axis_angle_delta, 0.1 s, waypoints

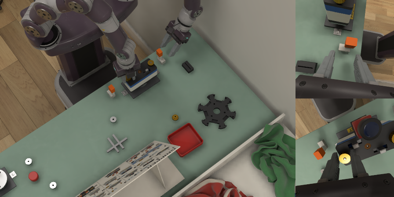R 344 -2 109, -1 -1 -100, 22 97 -1, 29. L 308 222 60, 1 -54 -84, -100 -1 0, 46. Base. Camera 1168 -433 1833, -37 23 -90, 58 81 -3

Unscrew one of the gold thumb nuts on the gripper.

right position: 0.0 0.0 0.0; rotation: 0.00 -0.01 -1.00 56.6
left position: 0.0 0.0 0.0; rotation: 0.47 -0.75 0.46 0.3
base: 0.0 0.0 0.0
